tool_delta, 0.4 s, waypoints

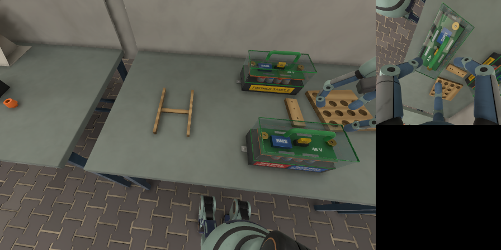R 367 288 209, 1 100 -2, 11 2 99, 70, tips 0 -43 147, 37 21 146, -37 22 147. Base. Camera 1417, 0 86 51, 100 0 0

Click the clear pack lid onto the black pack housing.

done
